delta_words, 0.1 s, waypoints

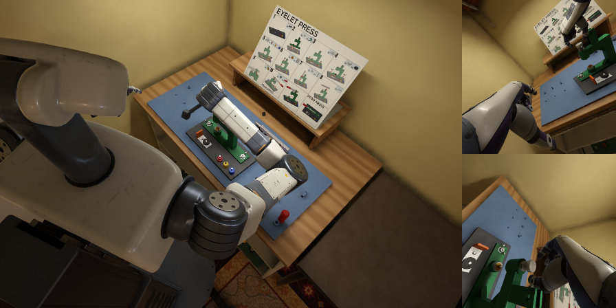R -17 743 669, 37 90 22, -44 -4 90, 24, tips 15 19 125, 15 74 125, 6 43 74, -10 40 64, -22 39 57. L -350 741 662, 23 94 25, -64 34 -69, 71, tips 15 12 123, 15 -105 123, 6 -44 74, -10 -41 66, -22 -40 59. Base. Camera 961, 4 86 52, 100 -5 0

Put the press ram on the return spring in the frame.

R right 3 up 32 away 9 tipnear 1 cw 5 tipleft 2 open 1t499499500i500500500m500500500r500500501l501500502 L up 1 tipaway 0 open 1i500500500m500500500r500500500l500500499 B500500500
